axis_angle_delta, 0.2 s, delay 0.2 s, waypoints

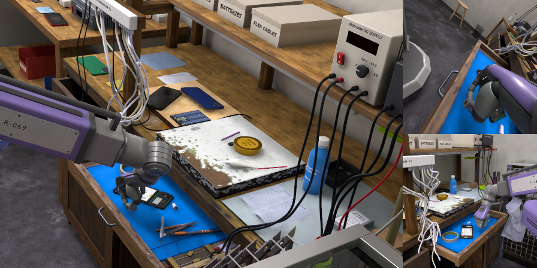R 414 275 23, 1 -6 -100, -67 74 -6, 0, tips 18 41 103, 20 52 102, 6 33 79, -8 29 71, -17 31 64. Camera 773 -900 934, -14 87 -48, 97 21 10

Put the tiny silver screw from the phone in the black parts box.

position: 0.0 0.0 2.0; rotation: 0.38 0.64 -0.67 0.3; thumb: 0.0 0.1 0.0; index: 0.0 -0.2 -0.1; middle: 0.0 0.0 0.0; ring: 0.0 0.0 -0.1; little: 0.1 0.0 0.0
